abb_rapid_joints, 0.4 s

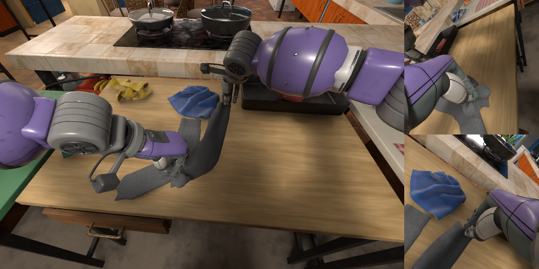R joints 113 26 -95 81 -125 68 -111, 644 -80 936, -3 1 -100, 100 -9 -3, 0, tips 15 38 125, 22 51 126, 4 49 126, -13 47 121. L joints 117 57 -105 136 64 -45 26, 376 65 936, 0 0 -100, -48 88 0, 0, tips 10 -43 124, 20 -42 122, 4 -54 127, -13 -48 122. Torso joints 426. Base. Head 0 49. Camera 166 0 1305, 66 0 -75, 0 -100 0
T_ROB_R: MoveAbsJ [112.7,26.3,-94.5,81.3,-125.2,67.8,-110.8], vmax, fine, tool0;
T_ROB_R: g_MoveTo 0.0;
T_ROB_R: Set_thumb [14.9,38.2,125.0];
T_ROB_R: Set_index [22.2,50.5,125.8];
T_ROB_R: Set_middle [4.2,48.5,126.4];
T_ROB_R: Set_ring [-12.7,46.9,121.2];
T_ROB_L: MoveAbsJ [117.2,56.6,-104.6,135.8,64.5,-45.4,26.5], vmax, fine, tool0;
T_ROB_L: g_MoveTo 0.0;
T_ROB_L: Set_thumb [9.9,-43.2,124.0];
T_ROB_L: Set_index [19.6,-42.4,122.4];
T_ROB_L: Set_middle [3.6,-53.8,126.7];
T_ROB_L: Set_ring [-12.9,-47.5,122.0];
Set_torso [426.2];
Set_base [0.0,0.0,0.0];
Set_head [0.1,48.7];

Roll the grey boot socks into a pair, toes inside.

T_ROB_R: MoveAbsJ [112.0,19.9,-94.7,77.7,-126.2,69.1,-108.2], vmax, fine, tool0;
T_ROB_R: Set_thumb [16.1,55.4,119.1];
T_ROB_R: Set_index [20.3,39.9,122.1];
T_ROB_R: Set_middle [4.6,42.9,123.4];
T_ROB_R: Set_ring [-12.7,47.2,121.6];
T_ROB_L: MoveAbsJ [117.4,65.5,-106.0,135.7,70.5,-42.9,14.6], vmax, fine, tool0;
T_ROB_L: Set_thumb [17.1,-64.7,114.5];
T_ROB_L: Set_index [19.3,-35.8,119.0];
T_ROB_L: Set_middle [4.6,-43.6,121.8];
T_ROB_L: Set_ring [-12.9,-47.4,122.0];
Set_base [0.1,-0.2,0.0];
